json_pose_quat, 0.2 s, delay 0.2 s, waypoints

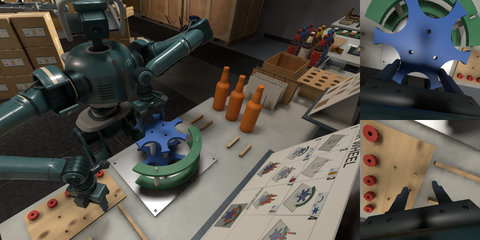R 364 -317 62, 0 0 -100, 89 47 0, 60. L 302 16 184, 17 -1 -99, -9 -100 -1, 98. Base. Camera 765 -373 724, -48 59 -65, 76 65 3
{"right": {"position": [0.364, -0.317, 0.062], "rotation": [0.001, -0.517, -0.856, 0.002], "gripper": 0.060}, "left": {"position": [0.302, 0.016, 0.184], "rotation": [0.001, 0.995, -0.043, 0.086], "gripper": 0.098}, "base": [0.000, 0.000, 0.000]}

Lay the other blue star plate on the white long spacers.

{"left": {"position": [0.300, 0.015, 0.177], "rotation": [0.002, 0.995, -0.047, 0.086], "gripper": 0.089}}
